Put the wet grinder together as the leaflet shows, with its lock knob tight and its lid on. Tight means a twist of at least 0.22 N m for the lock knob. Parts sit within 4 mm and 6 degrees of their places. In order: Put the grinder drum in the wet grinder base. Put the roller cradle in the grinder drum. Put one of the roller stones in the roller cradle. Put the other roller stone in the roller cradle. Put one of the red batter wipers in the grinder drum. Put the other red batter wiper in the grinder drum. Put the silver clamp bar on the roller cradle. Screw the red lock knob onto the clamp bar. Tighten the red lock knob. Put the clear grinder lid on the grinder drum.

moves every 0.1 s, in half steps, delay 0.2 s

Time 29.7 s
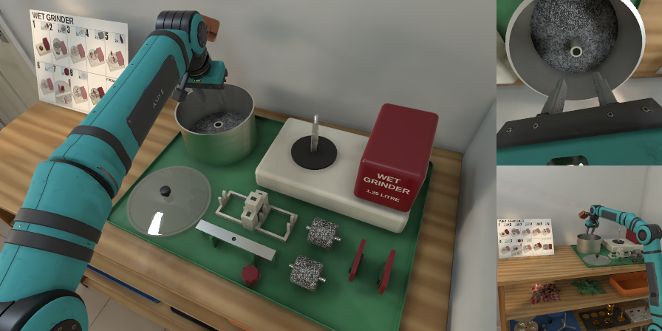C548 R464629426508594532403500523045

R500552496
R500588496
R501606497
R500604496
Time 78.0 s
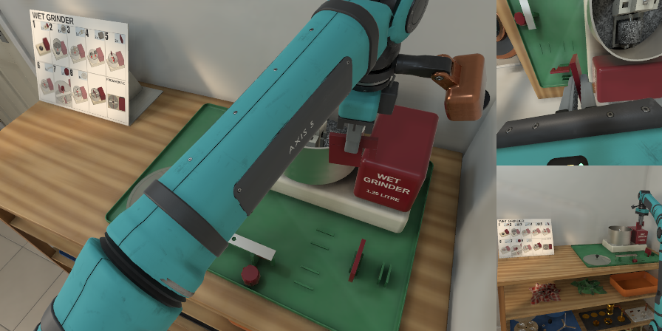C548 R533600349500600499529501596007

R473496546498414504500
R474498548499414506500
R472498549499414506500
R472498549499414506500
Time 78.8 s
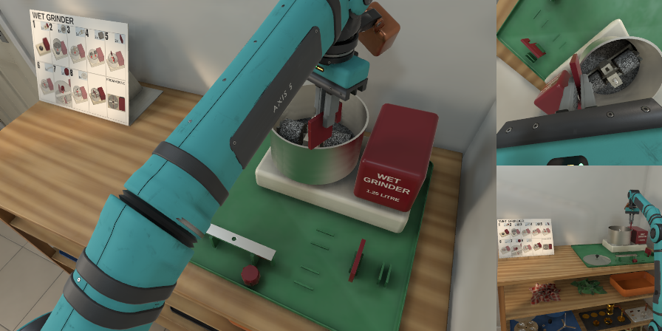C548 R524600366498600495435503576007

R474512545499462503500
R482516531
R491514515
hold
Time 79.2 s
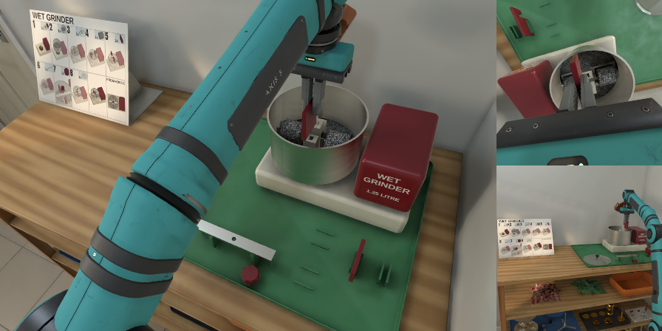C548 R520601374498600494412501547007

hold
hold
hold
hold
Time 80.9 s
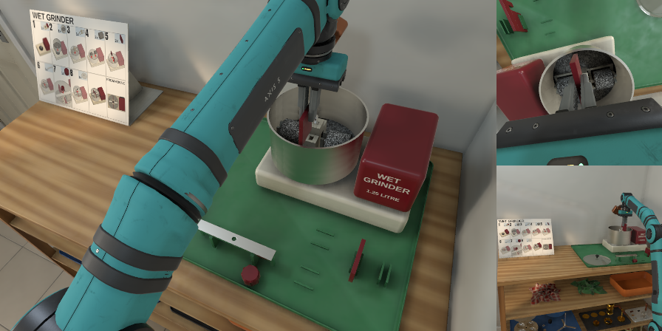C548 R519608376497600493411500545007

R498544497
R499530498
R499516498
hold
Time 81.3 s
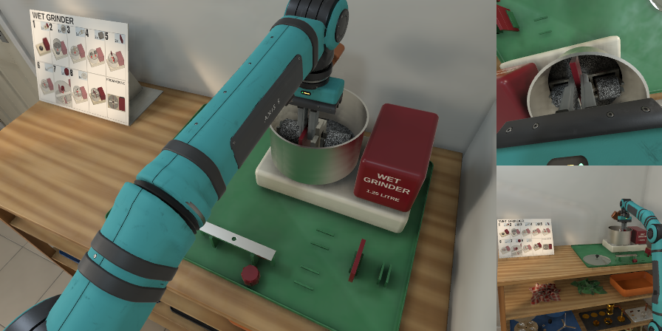C548 R519620376496600494411500545007

hold
hold
hold
R499502498
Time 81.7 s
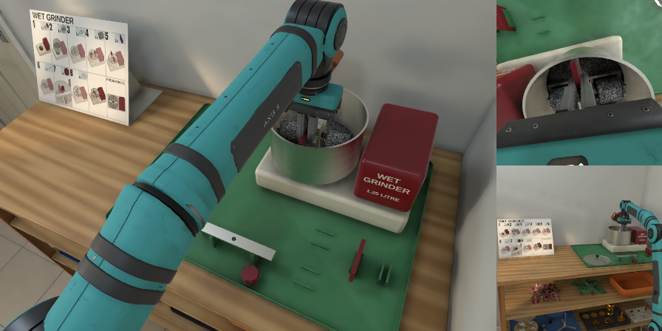C548 R519622376497600494411500545007

R499506498
R499510498
R501510497
R501510497
R501510497502500499500
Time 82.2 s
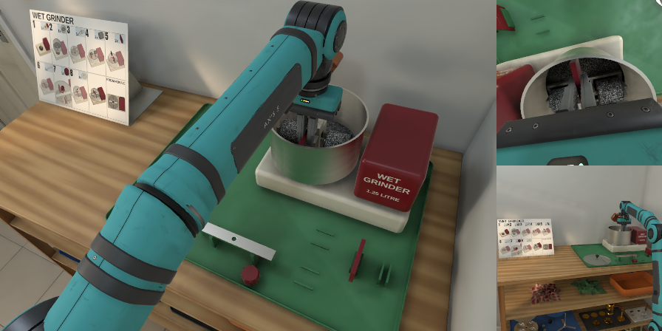C548 R519624377497600494411500545007

R499510498
R499510498
R499510498
R499510498
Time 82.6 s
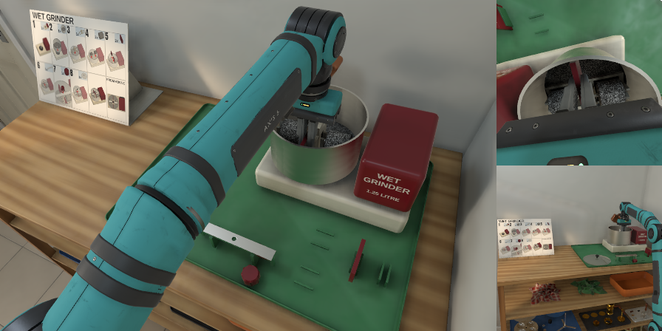C548 R519626377497600494411500545007

R499510498
R499510498
R501510497
R501510497
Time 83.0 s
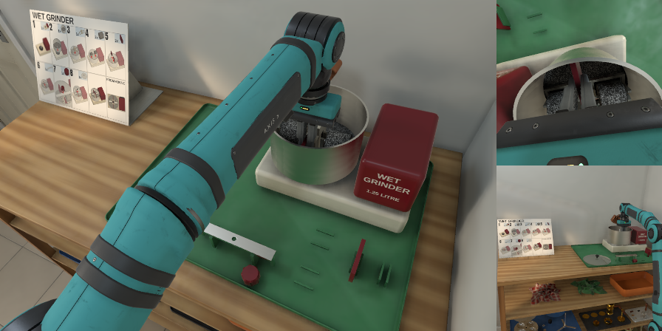C548 R519628377497600494411500545007

hold
hold
hold
hold
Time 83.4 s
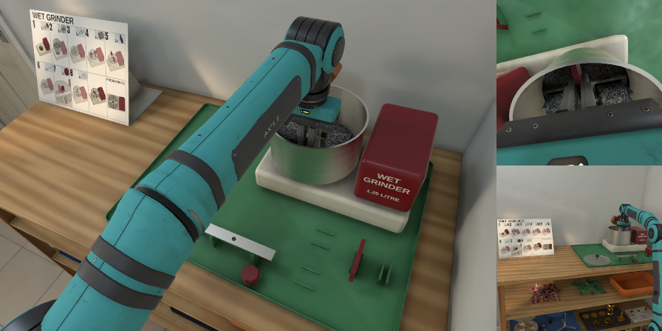C548 R519630377497600494411500545007

R498500497500500500519
hold
hold
hold
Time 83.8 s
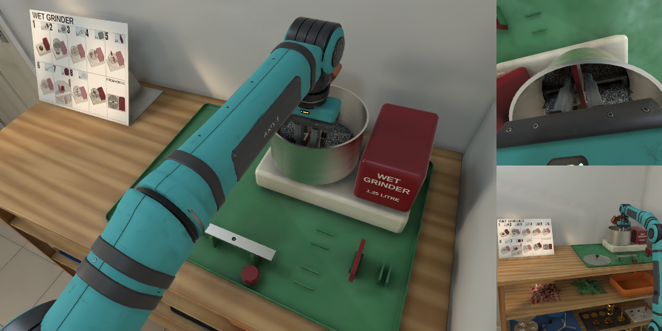C548 R519630377497600494411500545026

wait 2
R501478497
R501454494
R503420486
R506400472
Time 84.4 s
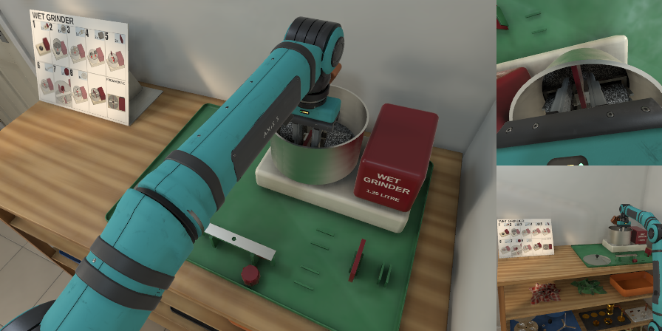C548 R519629377497600494411500545026

R518406439
R528430406
R538470381508500495500
R542504373520502490500
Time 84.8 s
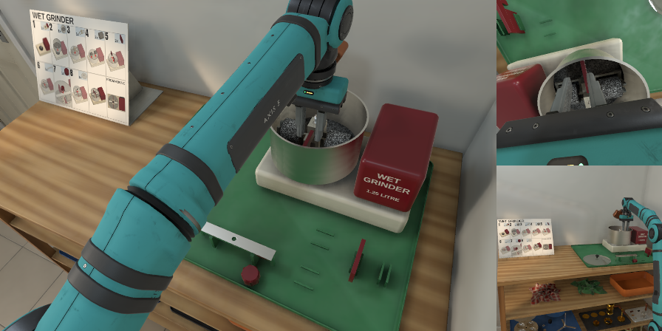C548 R520615371497600495411500545026

R544536376530502483500
R543556382538502481500
R541570390541500479500
R540578396543500477500
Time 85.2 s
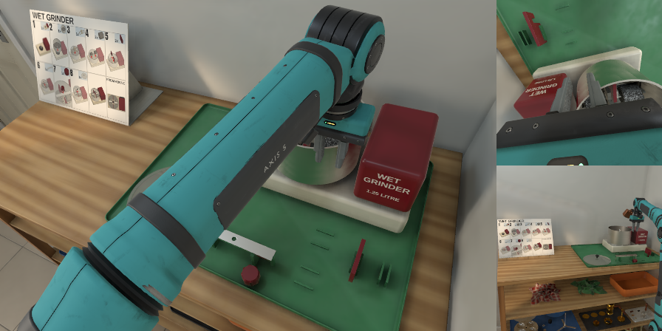C548 R527615352502600505411500546026

R537578402541500476500
R536576408538502478500
R529570419531502482500
R524562434522500486500
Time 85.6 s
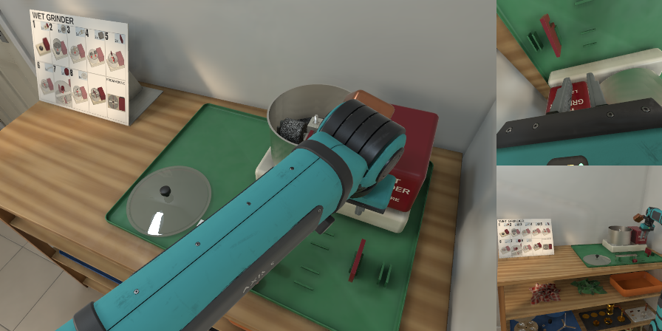C548 R534628335514595529411499546026

R516550454513500491500
R509538473
R503522486
hold
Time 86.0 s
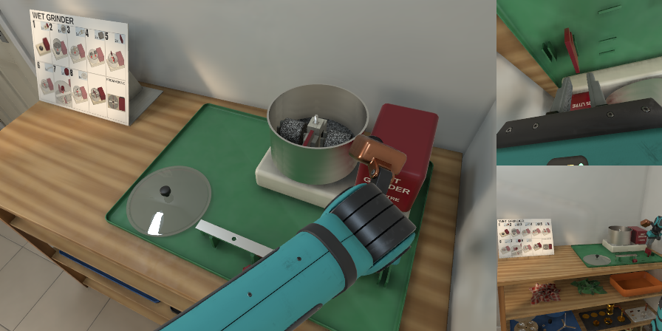C548 R538638325521589540411500546026

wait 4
R497498499
R497498502
hold
hold
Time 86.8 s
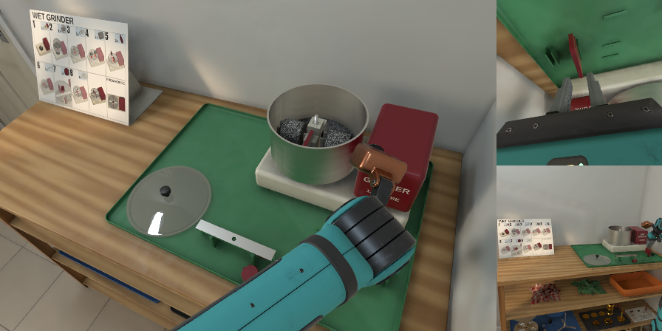C548 R538640324521589541411500546026

hold
hold
R499518498
R499540498
R499556498
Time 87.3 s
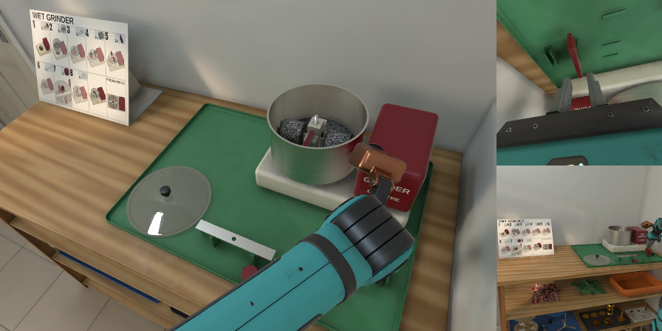C548 R538640324521589541411500546026

R497558499
R497546499
R497534499
R499518498
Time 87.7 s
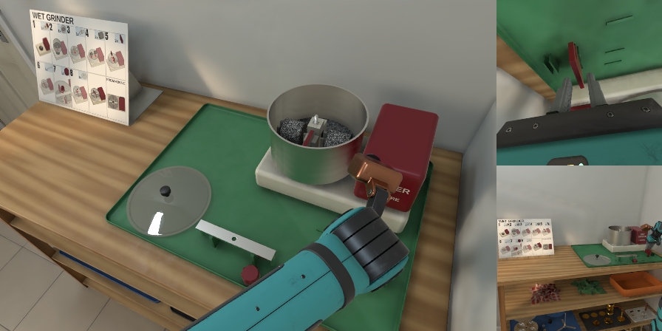C548 R538648324521589541411500546026

R499508498
hold
hold
hold
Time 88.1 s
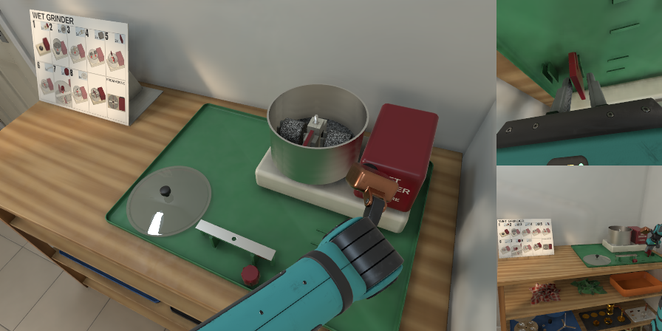C548 R538653324521589541411500546026

R499498498500500500474
hold
hold
hold
hold
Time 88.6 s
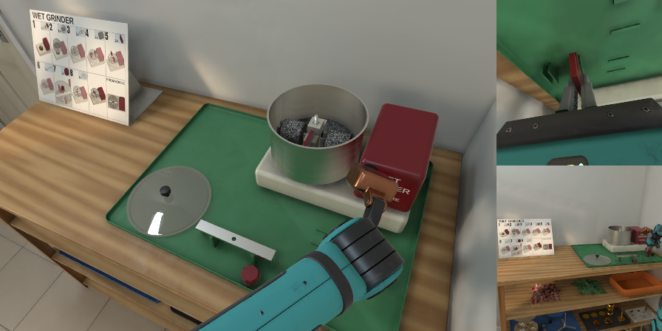C548 R538653324521589541411500546007

hold
R498476501
R497450507
R497414518
R496390531
R494374547
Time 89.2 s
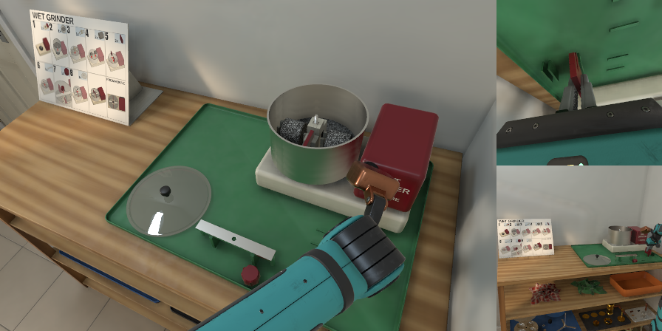C548 R538650324521589541411500546007

R494368554
R493368559
R493370564
R494372568
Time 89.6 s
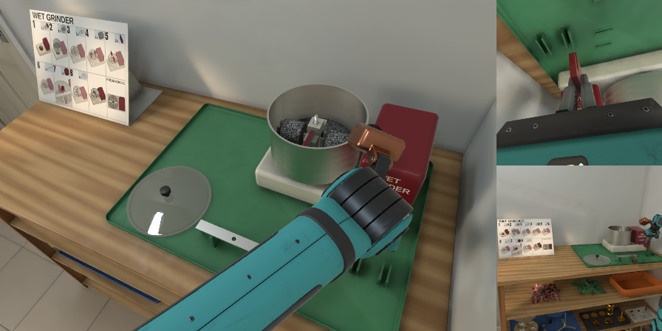C548 R538629332521589540411500546007

R493378574
R492388588
R491404601
R492428617
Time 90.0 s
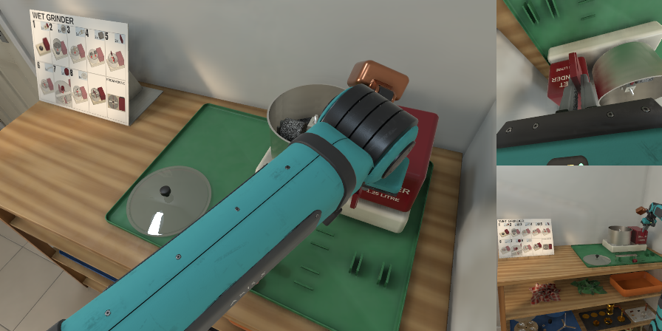C548 R537611341521589540411500546007

R491452630
R490472637
R489486642
R489494642
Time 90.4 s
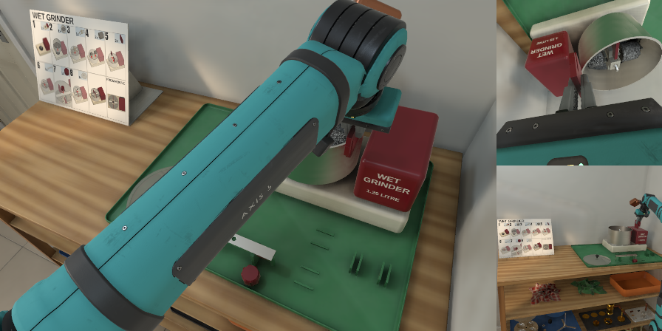C548 R536598359521589540411500546007

R488496641
R489498635
R491500627
R492512605
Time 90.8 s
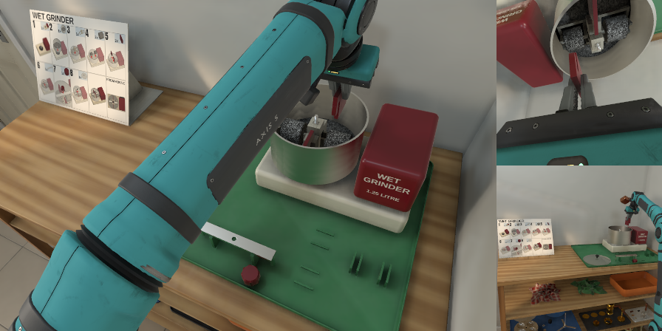C548 R534596383521589540411500546007

R492522584
R495530548
R496526524
R500520507
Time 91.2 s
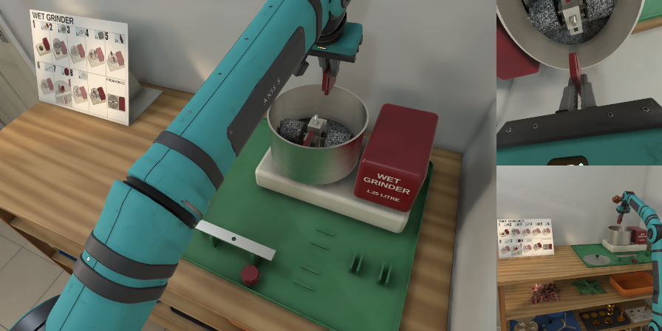C548 R533598402521589540411500546007

hold
hold
hold
hold
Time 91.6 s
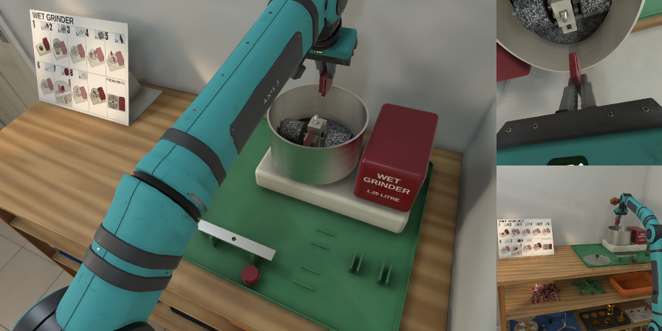C548 R533602405521589541411500546007

hold
hold
R500496496
R501496494
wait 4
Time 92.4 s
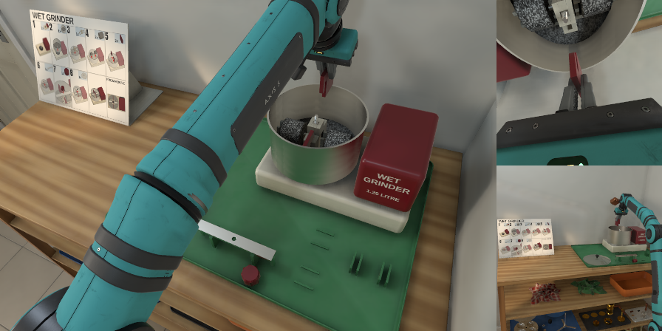C548 R533602405521589541411500546007

R499518498
R499540498
R499566498
R501578497
R501574497
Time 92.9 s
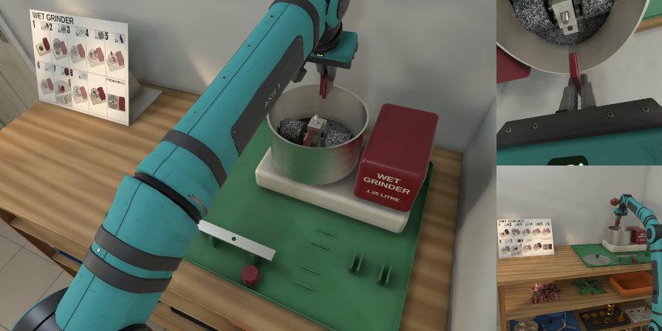C548 R533605405521589541411500546007

R501560497
R498542497
R498530497
R498518497
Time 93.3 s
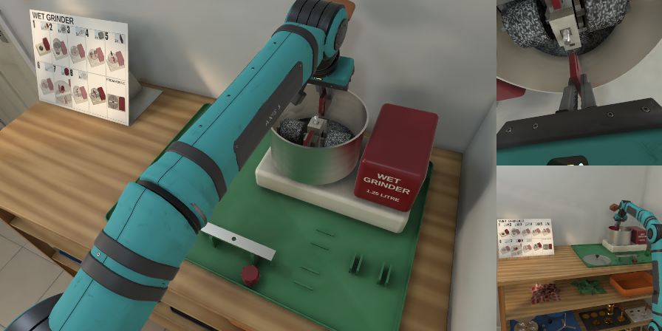C548 R533617405521589541411500546007

hold
hold
hold
hold
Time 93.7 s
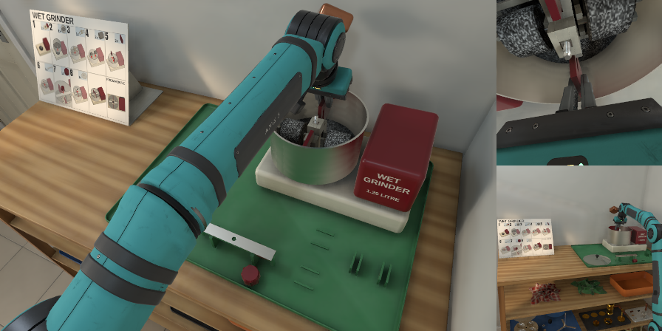C548 R533622405521589541411500546007

R501500497
R501506497
R501510497
R499510498
R499510498
R499510498
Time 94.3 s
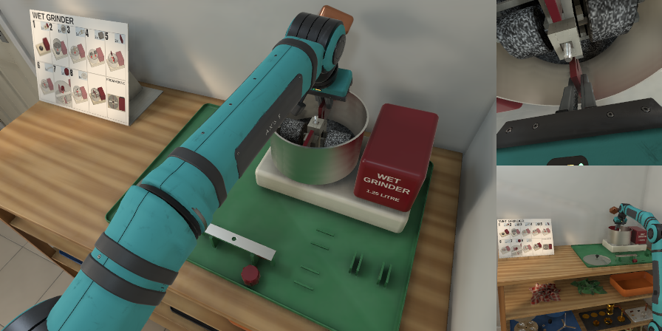C548 R533623405521589541411500546007

R501510497
R501510497
R501510497
R499510498
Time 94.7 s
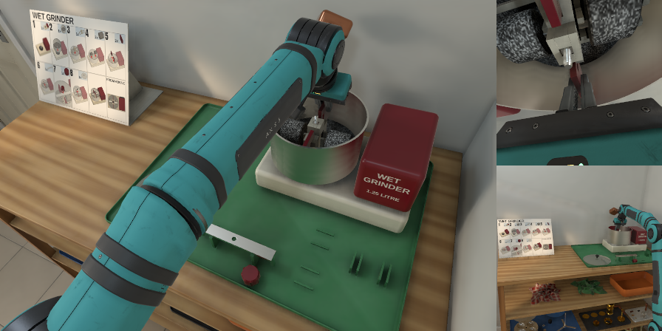C548 R533625405521589541411500546007

R499510498
R499510498
R499510498
R499510498
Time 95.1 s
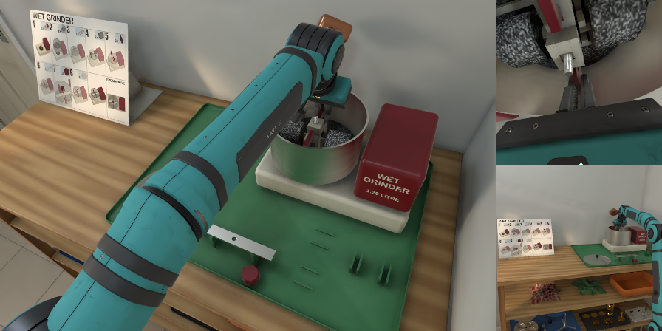C548 R533627405521589541411500546007

hold
hold
hold
hold
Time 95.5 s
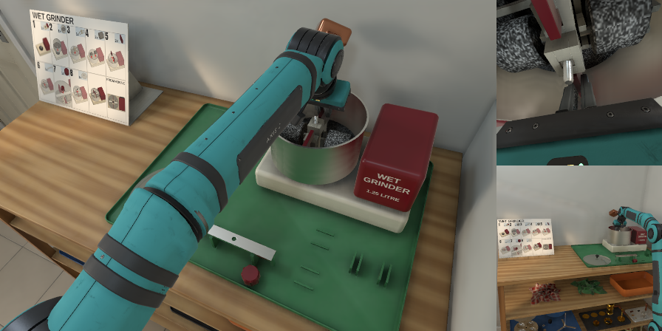C548 R533629405521589541411500546007

R501498497503500501519
hold
hold
R498498497500500500500
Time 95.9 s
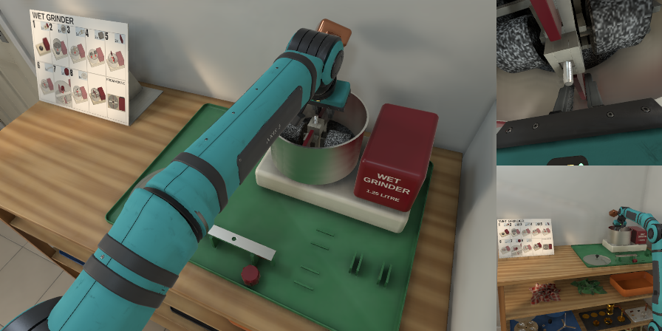C548 R533629405521589541411499546026

R499498498
hold
hold
hold
R498476497500500500512
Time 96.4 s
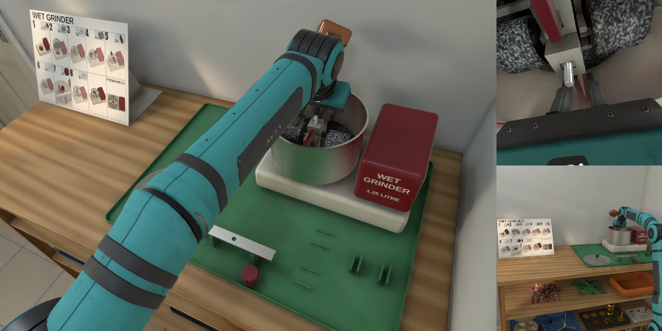C548 R533629405521589541411499546026

R497454495
R491418487
R484398472500496500500
R464406444494480499500
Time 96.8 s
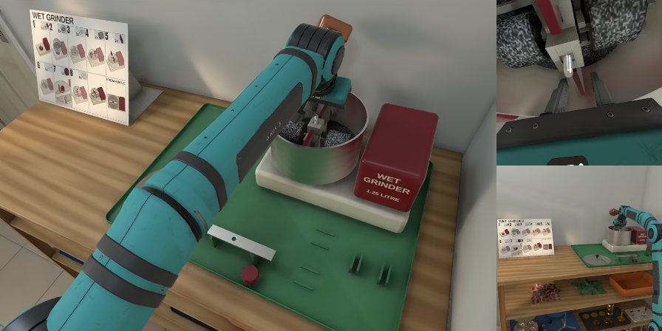C548 R533626405521589541411499546038

R444430417488462500500
R430462398484446501500
R424482389484438501500
R423494388485434503500
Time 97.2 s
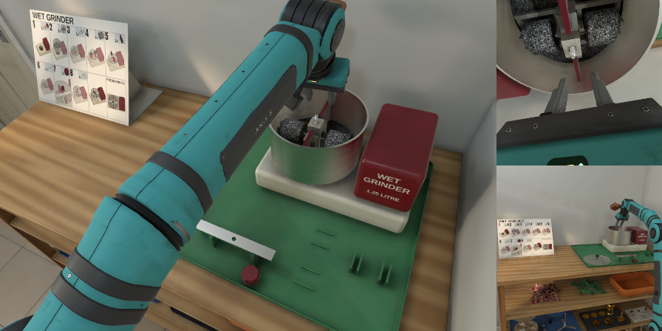C548 R527612396516590540406501535038

R423498388488432503500
R424500389491430504500
R424504389492430505500
R423512390494430506500
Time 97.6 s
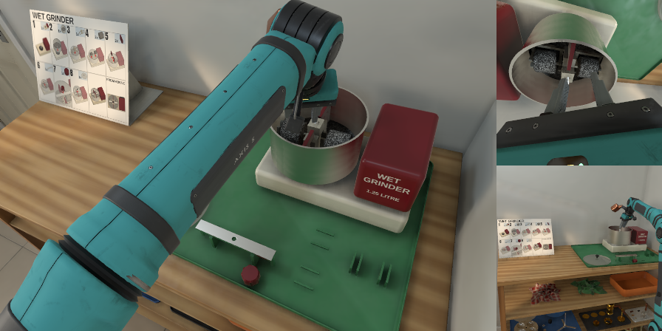C548 R513611376500594535400502494038

R425522391497430507500
R426536396500430507500
R431548400503430508500
R435564406504432509500
